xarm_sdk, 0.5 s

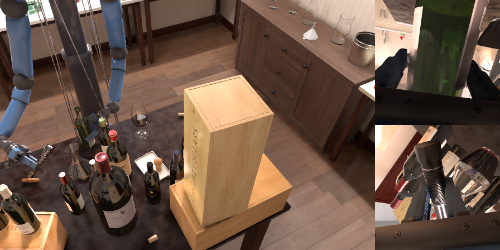R 538 -343 922, 74 61 -28, -57 35 -75, 27. L 373 -102 874, 36 -90 -26, 93 37 0, 94. Base. Camera 1675 -48 2188, -63 28 -73, 39 92 1
right.set_servo_cartesian([537.9, -343.2, 922.2, -110.3, 37.4, -63.1])
right.set_gripper_position(244)
left.set_servo_cartesian([372.6, -101.9, 874.1, -179.3, 74.9, 112.6])
left.set_gripper_position(850)
base.move(0.0, 0.0, 0.0)

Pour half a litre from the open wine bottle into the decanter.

right.set_servo_cartesian([537.7, -343.2, 922.8, -110.2, 37.4, -63.0])
right.set_gripper_position(3)
left.set_servo_cartesian([346.3, -38.8, 893.7, -179.2, 74.8, 112.6])
left.set_gripper_position(597)
base.move(0.0, -0.1, 0.0)
